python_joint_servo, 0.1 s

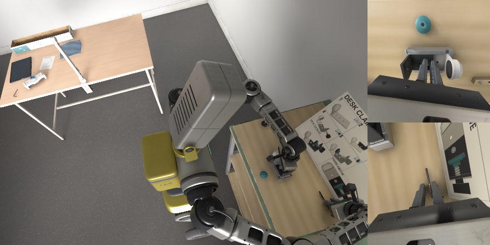R joints 73 36 -78 50 -77 79 -83, 572 -247 61, -2 42 -91, 100 4 0, 17. L joints 83 3 -99 75 -94 79 -118, 447 -48 59, 0 -1 -100, 20 98 0, 8. Torso joints 458. Base. Camera 42 -331 1106, 0 52 -86, 97 -20 -11
right.servo_j([1.271, 0.625, -1.353, 0.868, -1.344, 1.375, -1.456])
right.gripper.move(0.017)
left.servo_j([1.455, 0.053, -1.731, 1.316, -1.644, 1.375, -2.063])
left.gripper.move(0.008)
torso.move(0.458)
base.move(0.000, 0.000, 0.000)

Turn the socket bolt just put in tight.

right.servo_j([1.271, 0.624, -1.353, 0.867, -1.344, 1.375, -1.456])
left.servo_j([1.460, 0.048, -1.740, 1.305, -1.633, 1.376, -2.545])
left.gripper.move(0.000)
base.move(0.000, 0.000, 0.001)
